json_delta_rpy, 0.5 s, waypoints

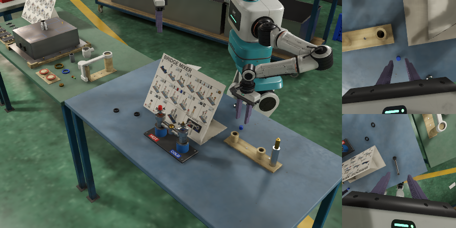R 538 -41 344, 0 0 -100, 0 -100 0, 62. L 196 436 62, 0 0 -100, 55 -84 0, 42. Base. Camera 739 1784 1168, -11 -79 -61, -99 14 0

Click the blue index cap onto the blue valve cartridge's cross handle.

{"right": {"position": {"x": 0.0, "y": 0.0, "z": -0.2}}, "left": {"position": {"x": -0.1, "y": 1.7, "z": -38.8}, "rotation": {"roll": 0.0, "pitch": -0.1, "yaw": 0.0}}, "base": {"forward": 0.1, "left": 0.1, "turn_left": 0.0}}
